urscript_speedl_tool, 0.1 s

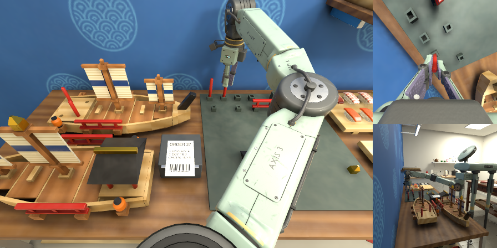R 160 392 615, 0 100 0, -50 0 -86, 9. Base. Head 0 46. Camera 490, 0 72 70, 100 0 0

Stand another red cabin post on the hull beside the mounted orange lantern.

speedl(in_tool([0.001, 0.001, -0.075, 0.00, 0.00, 0.00]), a=5)
rq_move(255)
set_base([0.000, 0.000, 0.00])
set_head([0.00, 0.00])
